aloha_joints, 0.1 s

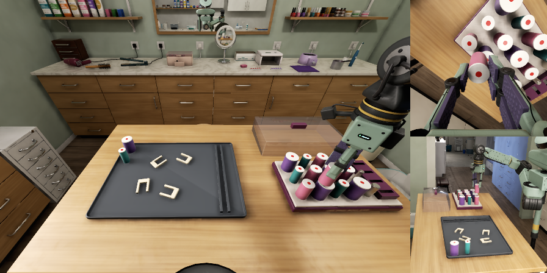R joints 105 109 -65 103 -64 108 -39, 508 -319 164, 0 1 -100, 72 -69 -1, 30. Torso joints 592. Base. Camera 242 1 473, 78 1 -63, 1 -100 0
[1.831, 1.904, -1.131, 1.806, -1.109, 1.893, -0.679, 0.25, 0.592, 0.000, 0.000, 0.000]

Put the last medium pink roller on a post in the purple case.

[1.817, 1.934, -1.227, 1.620, -1.171, 1.875, -0.886, 0.17, 0.592, 0.000, 0.000, 0.000]
